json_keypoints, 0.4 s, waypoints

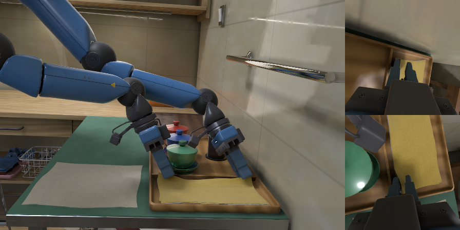R 566 219 837, 49 2 -87, 40 -89 20, 16. L 749 305 835, 61 -25 -76, 34 -78 53, 16. Base. Camera 827 -518 1159, -32 92 -22, 94 34 6
{"right": {"points": [507.0, 216.0, 941.8, 558.8, 234.5, 833.6, 573.1, 202.6, 840.9]}, "left": {"points": [676.1, 334.7, 925.9, 754.9, 291.2, 844.6, 742.7, 319.0, 825.7]}, "base": [0.0, 0.0, 0.000]}

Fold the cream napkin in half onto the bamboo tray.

{"right": {"points": [507.2, 216.8, 943.1, 558.7, 235.7, 834.9, 572.9, 203.7, 842.0]}, "left": {"points": [675.6, 334.9, 926.2, 754.4, 291.9, 844.6, 742.1, 319.8, 825.9]}, "base": [0.3, -0.1, -0.001]}
